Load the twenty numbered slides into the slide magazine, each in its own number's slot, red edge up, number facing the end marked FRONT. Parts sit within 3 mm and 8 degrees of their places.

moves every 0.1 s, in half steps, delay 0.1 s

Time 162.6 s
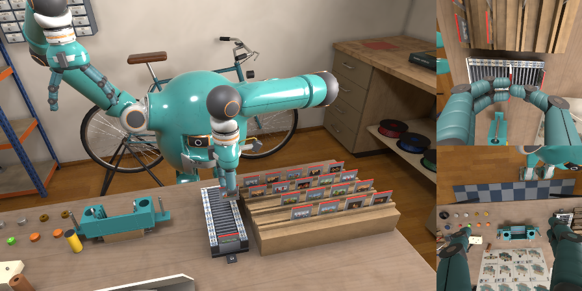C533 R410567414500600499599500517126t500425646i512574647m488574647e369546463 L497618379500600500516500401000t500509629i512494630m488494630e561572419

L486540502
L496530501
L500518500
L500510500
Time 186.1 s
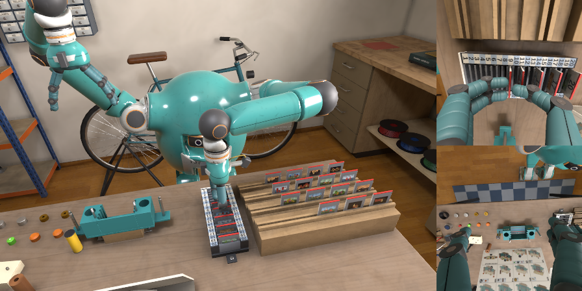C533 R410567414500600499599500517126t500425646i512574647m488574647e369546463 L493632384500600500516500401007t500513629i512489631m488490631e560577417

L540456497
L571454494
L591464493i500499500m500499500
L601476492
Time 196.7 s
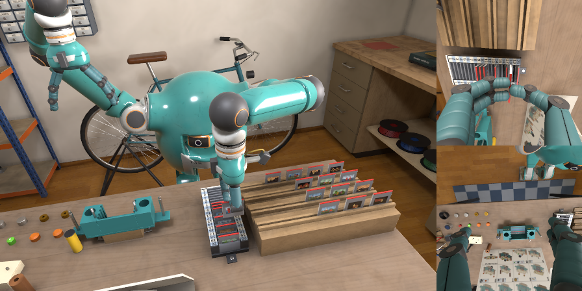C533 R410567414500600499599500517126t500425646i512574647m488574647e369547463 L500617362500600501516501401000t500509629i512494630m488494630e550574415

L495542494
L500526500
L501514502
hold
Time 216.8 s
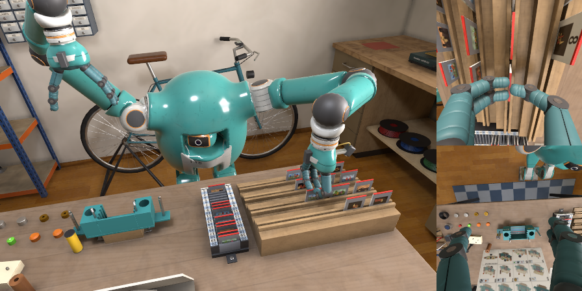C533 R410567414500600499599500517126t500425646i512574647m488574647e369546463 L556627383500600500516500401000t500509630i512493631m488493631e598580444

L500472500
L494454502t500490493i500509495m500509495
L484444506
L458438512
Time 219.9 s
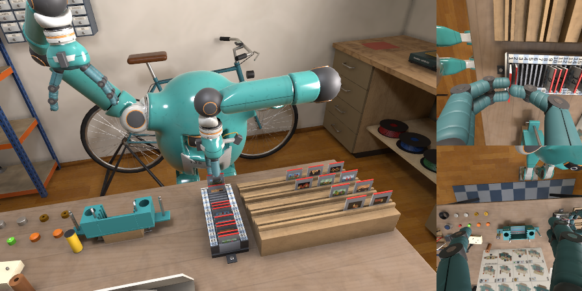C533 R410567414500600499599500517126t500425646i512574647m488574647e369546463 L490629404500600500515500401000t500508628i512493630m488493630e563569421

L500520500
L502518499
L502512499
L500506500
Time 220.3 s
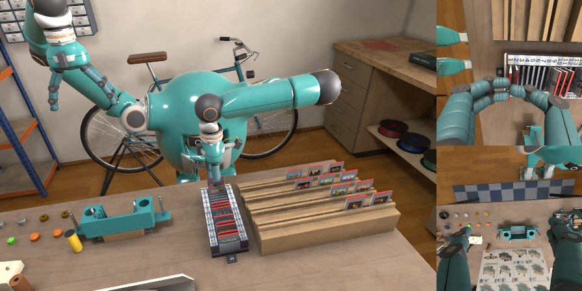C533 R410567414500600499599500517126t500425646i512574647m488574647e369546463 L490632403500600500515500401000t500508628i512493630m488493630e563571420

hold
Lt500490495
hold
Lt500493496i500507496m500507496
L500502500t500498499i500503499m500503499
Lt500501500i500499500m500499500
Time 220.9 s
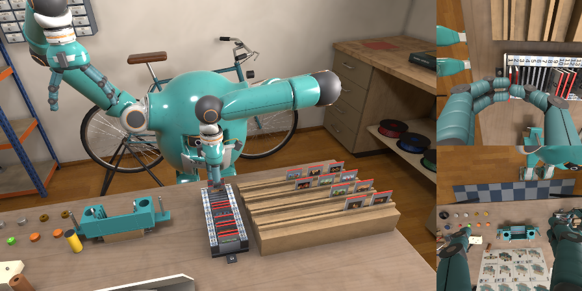C533 R410567414500600499599500517126t500425646i512574647m488574647e369546463 L490633403500600500515500401000t500508629i512493630m488493630e563572420

L500502500t500502500i500498500m500498500
Lt500503499i500497499m500497499
L500498500t500504499i500496499m500496499
L500492500t500506500i500494500m500494500
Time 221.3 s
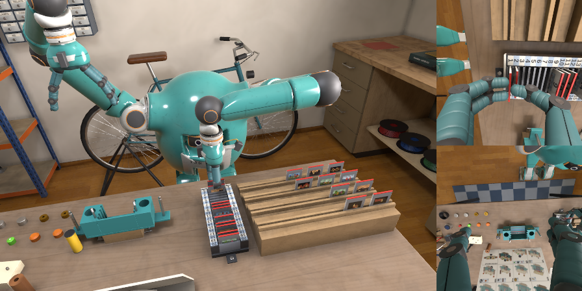C533 R410567414500600499599500517126t500425646i512574647m488574647e369546463 L490634403500600500515500401002t500511629i512491630m488491630e563572420

L503480500t500504501
L510468499
L539458496
L567454495
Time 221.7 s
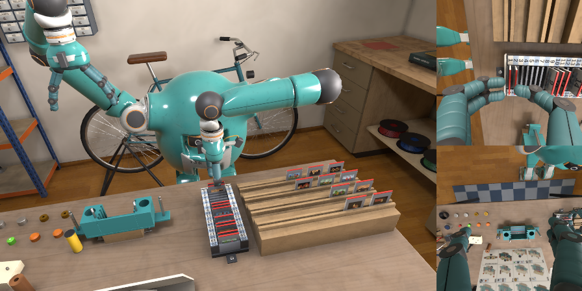C533 R410567414500600499599500517126t500425646i512574647m488574647e369546463 L491630403500600500515500401013t500516629i512486630m488486630e563570421

L587464494
L597476493
L600484493e573504551
L601490492
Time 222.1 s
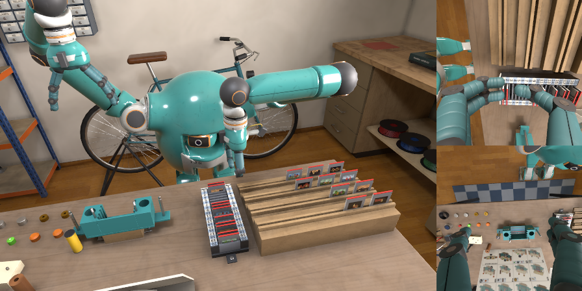C533 R410567414500600499599500517126t500425646i512574647m488574647e369547463 L508622402499600500515500401014t500516630i512485630m488485630e578570429

L601496492
L601500492
L601506492
L598512492500498500500
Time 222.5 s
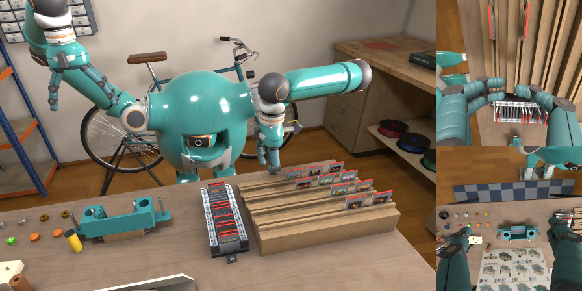C533 R410567414500600499599500517126t500425646i512574647m488574647e369547463 L531620401500600500515500401014t500516630i512485630m488485630e593573442

L589518493
L574524494e531514542
L546526495e518506527
L519520497
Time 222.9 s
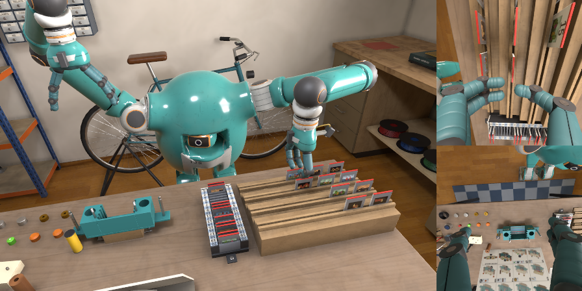C533 R410567414500600499599500517126t500425646i512574647m488574647e369547463 L550624400499600500516500401014t500516630i512485630m488485630e602577452

L504514499
L502508499
L500504500
hold
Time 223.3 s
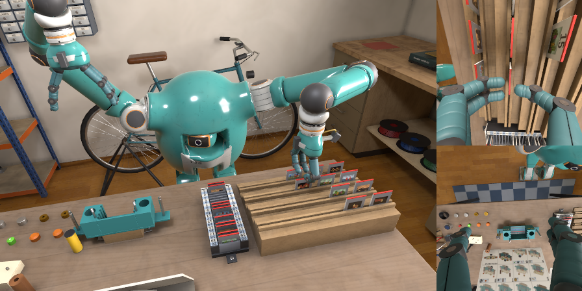C533 R410567414500600499599500517126t500425646i512574647m488574647e369546463 L553628399500600500516500401014t500516630i512485630m488485630e603578454

hold
L500500500
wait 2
L500514500t500494500i500505501m500505501
L500524500
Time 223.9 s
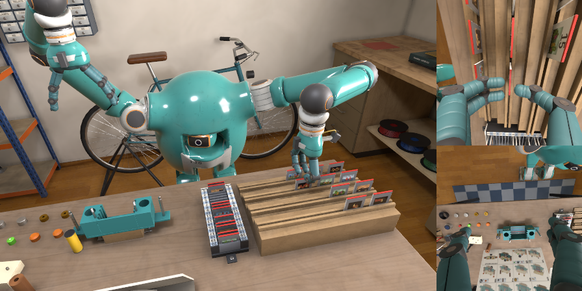C533 R410567414500600499599500517126t500425646i512574647m488574647e369546463 L553628399500600500516500401013t500516630i512485630m488485630e603578454

L502520499t500494500i500505500m500505500
L502512499t500496500i500506500m500506500
Lt500497500i500506500m500506500
Lt500501499i500501499m500501499
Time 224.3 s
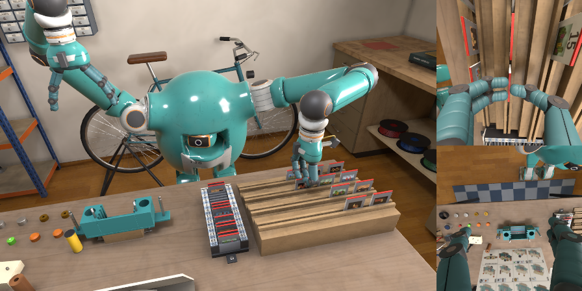C533 R410567414500600499599500517126t500425646i512574647m488574647e369546463 L553632399500600500516500401000t500509630i512492631m488492631e604579454

Lt500497496i500503497m500502497
L500498500t500492493i500506495m500505495
L500486500t500489493i500508495m500508495
L498472501
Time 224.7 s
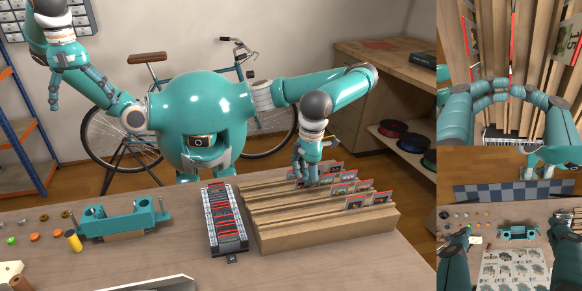C533 R410567414500600499599500517126t500425646i512574647m488574647e369546463 L553631399500600500516500401000t500509628i512493630m488493629e604580454

L486462502i500508496
L469460500m500508496
L441464498
L415470499
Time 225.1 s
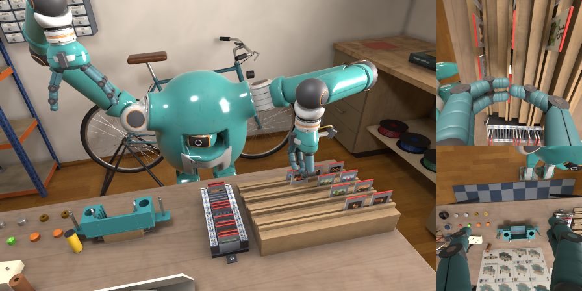C533 R410567414500600499599500517126t500425646i512574647m488574647e369546463 L548624399500600500516500401000t500508628i512493630m488493630e602577452

L402478500e446472443
L398486501
L398490501500500500500
L398494501
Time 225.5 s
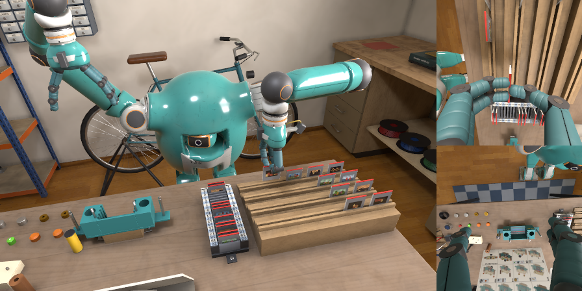C533 R410567414500600499599500517126t500425646i512574647m488574647e369546463 L527619399500600500516500401000t500508628i512493630m488493630e591572440

L397498499
L397502499
L399504499e421486457
L408510500500502500500e425488464
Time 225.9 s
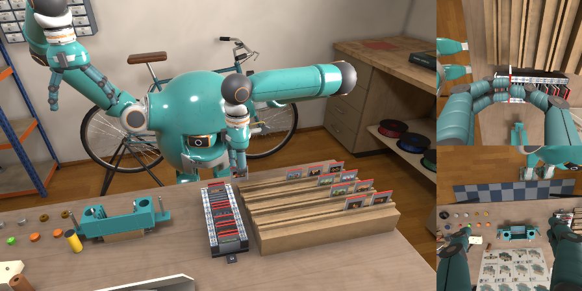C533 R410567414500600499599500517126t500425646i512574647m488574647e369546463 L504619399500600500516500401000t500508628i512493630m488493630e575569428

L433520499
L459528498
L483530499
L496524501
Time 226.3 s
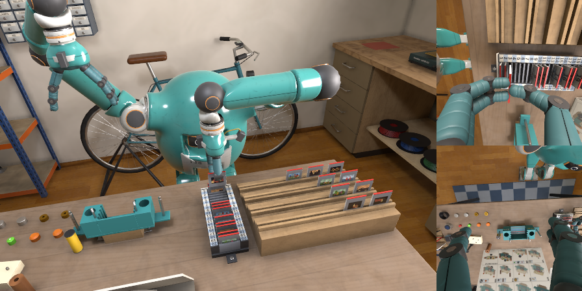C533 R410567414500600499599500517126t500425646i512574647m488574647e369546463 L491624398501600500515500401000t500508628i512493630m488493630e562568422

L501516502
L500510500
hold
L500502500
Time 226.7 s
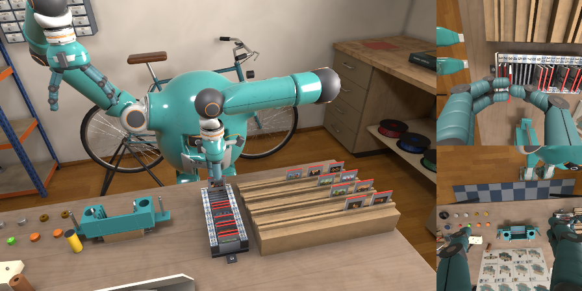C533 R410567414500600499599500517126t500425646i512574647m488574647e369546463 L491627398500600500515500401000t500508628i512493630m488493630e562570421

hold
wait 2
L500506500
L501510502
L501512502
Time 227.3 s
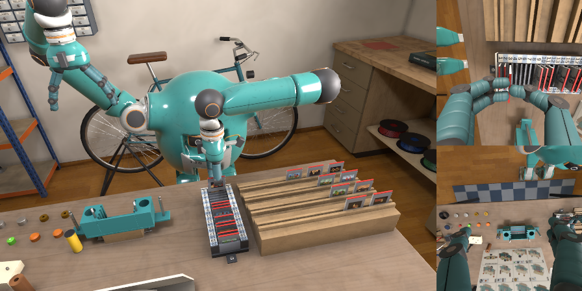C533 R410567414500600499599500517126t500425646i512574647m488574647e369546463 L491627398500600500515500401000t500508628i512493630m488493630e562570420

L500514500
L499516498
L500518500t500491495i500509495
L500518500
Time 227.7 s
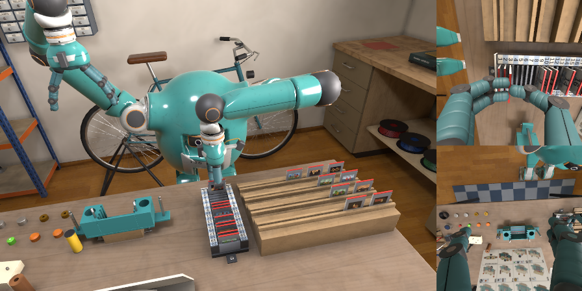C533 R410567414500600499599500517126t500425646i512574647m488574647e369546463 L491630399500600500515500401000t500508628i512493630m488493630e562572420

L500514500
L500508500
hold
hold
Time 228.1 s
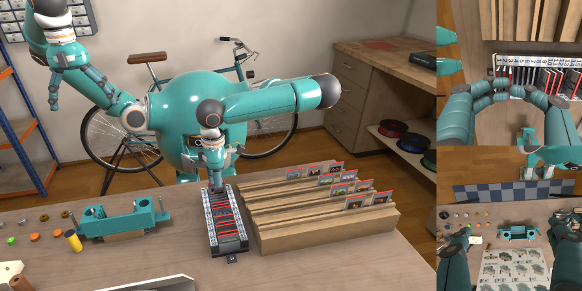C533 R410567414500600499599500517126t500425646i512574647m488574647e369546463 L491633399500600500515500401000t500508628i512493630m488493630e563573419

hold
Lt500495497i500505497m500504498
L500502500t500499500i500501500m500501500
Lt500502500i500499500m500499500
Lt500503500i500497500m500497500
L500498500t500504499i500496499m500496499
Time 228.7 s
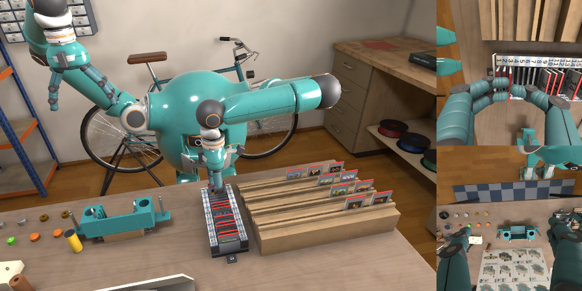C533 R410567414500600499599500517126t500425646i512574647m488574647e369546463 L491634399500600500515500401001t500510629i512492631m488492630e563573419

L500492500t500506500i500494500m500494500
L503478500t500504500
L510466502t500502501
L535458510t500501501
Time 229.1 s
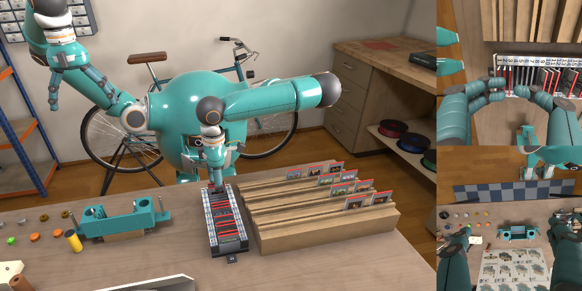C533 R410567414500600499599500517126t500425646i512574647m488574647e369546463 L491630399500600500515500401012t500515629i512486630m488486630e563572420

L565454518i500499500
L586462524e574484550
L593476526m500499500
L597486527
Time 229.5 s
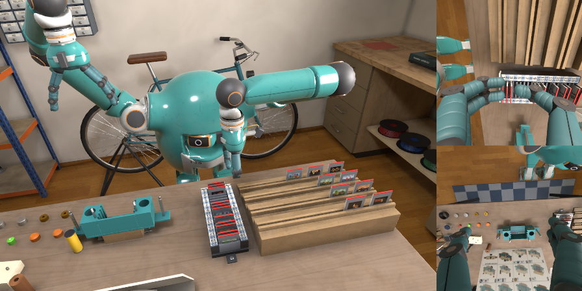C533 R410567414500600499599500517126t500425646i512574647m488574647e369546463 L506622403500600500515500401014t500516630i512485631m488486630e574569427

L599494526
L599500526500498500500
L597506527
L597514527e565518579
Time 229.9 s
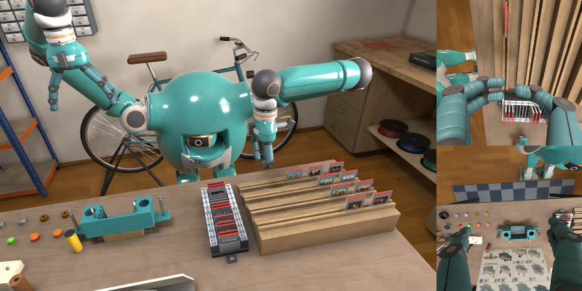C533 R410567414500600499599500517126t500425646i512574647m488574647e369547463 L528621409499600500516500401014t500516630i512485631m488485630e592571441

L593522526e559520581
L580534523e546522572
L562542518
L538536510
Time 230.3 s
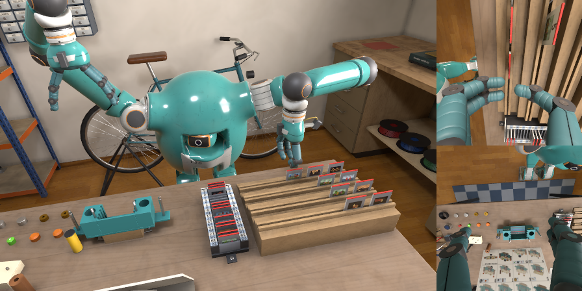C533 R410567414500600499599500517126t500425646i512574647m488574647e369547463 L547627414499600500516500401014t500516630i512485631m488485630e605576458

L515526503
L503516500
L500508500
L500504500
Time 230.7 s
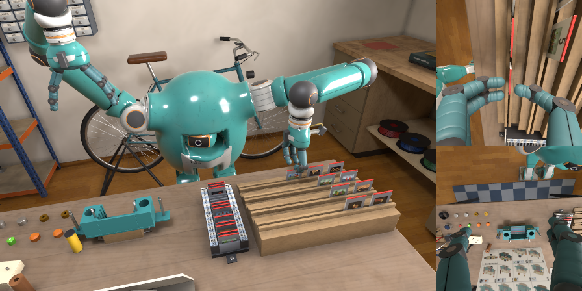C533 R410567414500600499599500517126t500425646i512574647m488574647e369547463 L550632415500600500516500401014t500516630i512485631m488485630e607579463

hold
hold
hold
L500512500t500495500i500505500m500505500
L502524499
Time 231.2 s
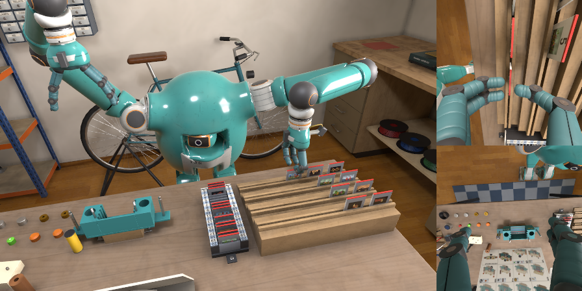C533 R410567414500600499599500517126t500425646i512574647m488574647e369546463 L550632415500600500516500401014t500516630i512485631m488485630e607579463

L502522499t500495500i500505500
L500512500t500496500i500505500m500505500
Lt500496500i500505500m500505500
L500500500t500496500i500505500m500505500
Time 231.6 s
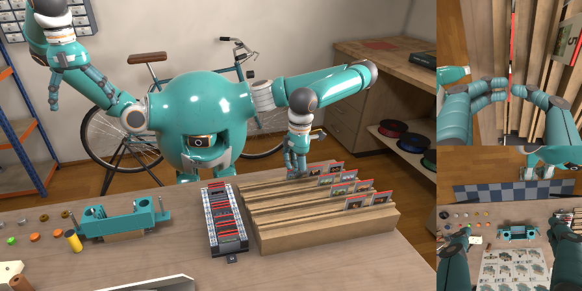C533 R410567414500600499599500517126t500425646i512574647m488574647e369546463 L550636415500600500516500401003t500510630i512491631m488490630e608580463

Lt500499498i500501499m500501499
L500498500t500495495i500504496m500504497
L500486500t500491492i500508494m500507495
L499472498t500489493i500509495m500508495
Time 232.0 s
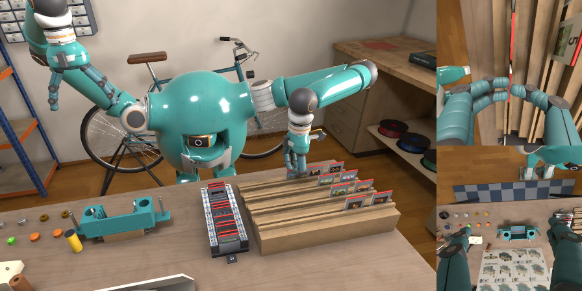C533 R410567414500600499599500517126t500425646i512574647m488574647e369546463 L550636415500600500516500401000t500509629i512493630m488493630e608580463

L490460495
L475454490m500508496
L448454479
L424460470e454472428
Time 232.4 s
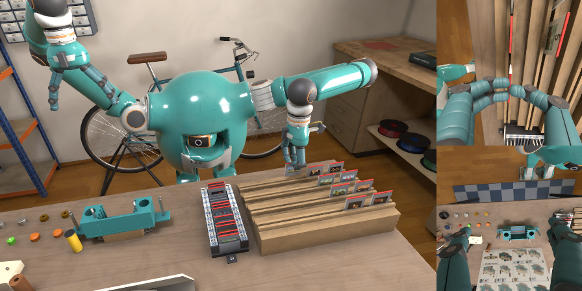C533 R410567414500600499599500517126t500425646i512574647m488574647e369546463 L548628414500600500516500401000t500508628i512493630m488493630e606578460

L411470463e438468419
L406478462
L404484461
L402490460
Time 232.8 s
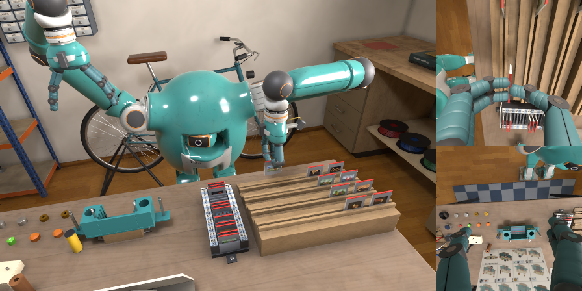C533 R410567414500600499599500517126t500425646i512574647m488574647e369546463 L529621406500600500516500401000t500508629i512493630m488493630e594572443

L402494460
L404496461
L406500462e415490449
L411506463e417492458
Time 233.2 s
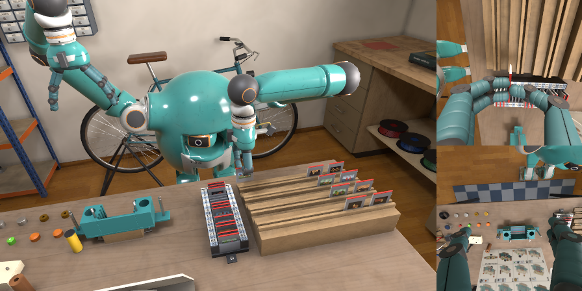C533 R410567414500600499599500517126t500425646i512574647m488574647e369546463 L508619398500600500516500401000t500508629i512493630m488493630e576570428

L431516472
L457526484500502500500
L481528493
L495524497
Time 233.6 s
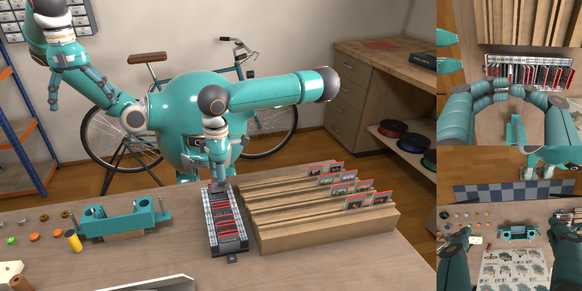C533 R410567414500600499599500517126t500425646i512574647m488574647e369546463 L493623392501600500516500401000t500508629i512493630m488493630e561570420

L500516500498500501500
L500510500
hold
L503502500
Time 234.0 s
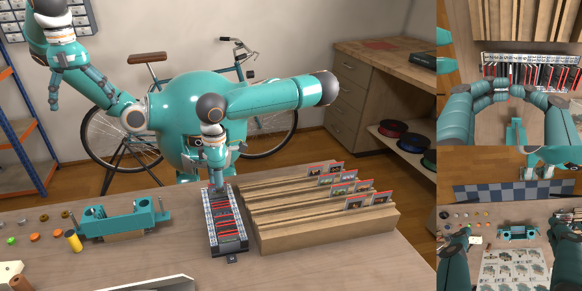C533 R410567414500600499599500517126t500425646i512574647m488574647e369546463 L492627391500600500515500401000t500508629i512493630m488493630e561572420

hold
hold
hold
L498506501500498500500
L498512501
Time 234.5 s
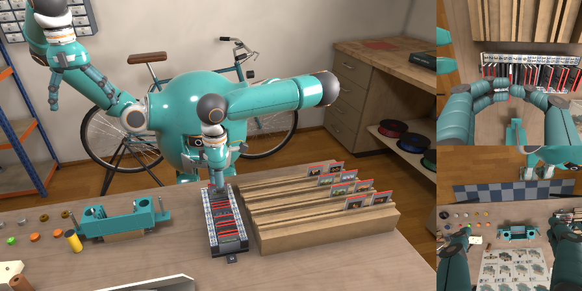C533 R410567414500600499599500517126t500425646i512574647m488574647e369546463 L492627391500600500515500401000t500508629i512493630m488493630e561572420

L498514501
L500514500
L500516500
L502518499
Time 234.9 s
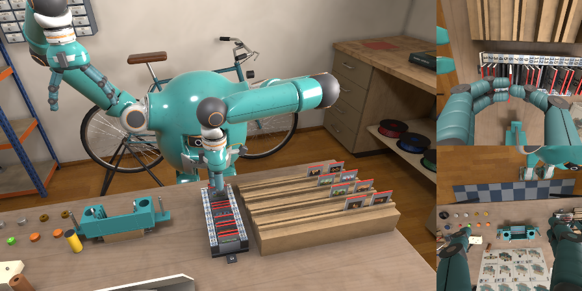C533 R410567414500600499599500517126t500425646i512574647m488574647e369546463 L492630391500600500516500401000t500508629i512493630m488493630e562573419

L502516499
L502514499
hold
hold
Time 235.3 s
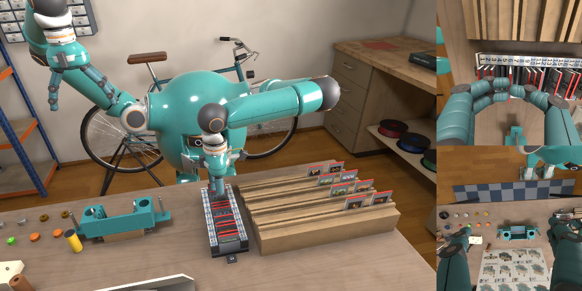C533 R410567414500600499599500517126t500425646i512574647m488574647e369546463 L492633391500600500516500401000t500508629i512493630m488493630e562575418

hold
L500502500t500495497i500505497m500505497
Lt500500499i500501500m500501500
Lt500502500i500499500m500499500
Lt500503500i500497500m500497500
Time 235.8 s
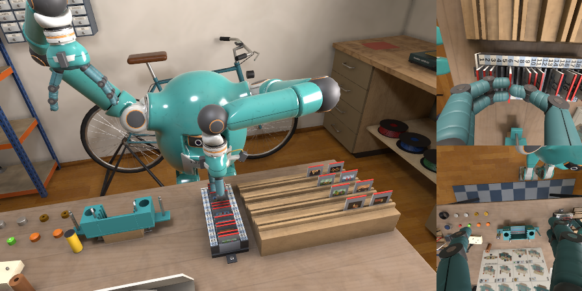C533 R410567414500600499599500517126t500425646i512574647m488574647e369546463 L492634391500600500516500401000t500509629i512493630m488493630e562575418

L500498500t500503500i500496500m500496500
L500492500t500505500i500493500m500494500
L504476499
L511460498
